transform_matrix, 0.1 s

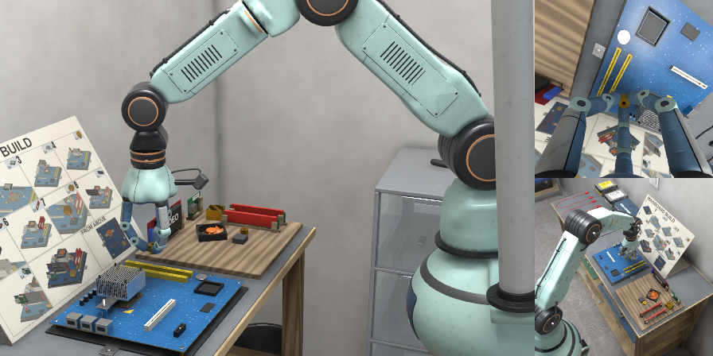R 521 166 93, 1 0 -100, 12 99 0, 12, tips 0 -14 146, 13 7 146, -12 7 146. Base. Camera 3 1193 605, 27 -91 -32, -96 -28 0
matrix: -0.993 0.115 0.012 0.521 0.115 0.993 -0.002 0.166 -0.012 -0.001 -1.000 0.093; gripper: 0.012; thumb: 0.000 -0.014 0.146; index: 0.013 0.007 0.146; middle: -0.012 0.007 0.146
base: 0.000 0.000 0.000

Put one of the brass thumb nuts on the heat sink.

matrix: -0.997 0.076 0.015 0.537 0.077 0.997 0.006 0.184 -0.014 0.007 -1.000 0.083; gripper: 0.000; thumb: 0.000 -0.006 0.142; index: 0.001 0.001 0.140; middle: -0.001 0.000 0.139
